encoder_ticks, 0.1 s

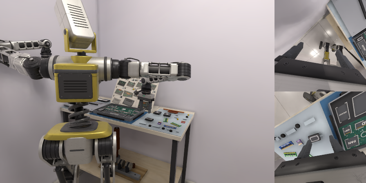R joints 87 107 -109 139 74 -75 -97, 222 -375 75, 0 0 -100, 76 65 1, 60. L joints 131 65 -111 113 -69 98 -133, 370 290 294, 0 0 -100, 0 -100 0, 110. Torso joints 366. Base. Camera -816 -156 427, 97 -15 -20, -15 -99 3
3038,3268,807,3624,2888,1198,943,60,3533,2789,784,3339,1268,3166,533,110,366,0,0,2048

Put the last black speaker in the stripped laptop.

3020,3325,802,3604,2885,1223,805,60,3533,2789,783,3339,1267,3166,533,110,366,0,0,2048
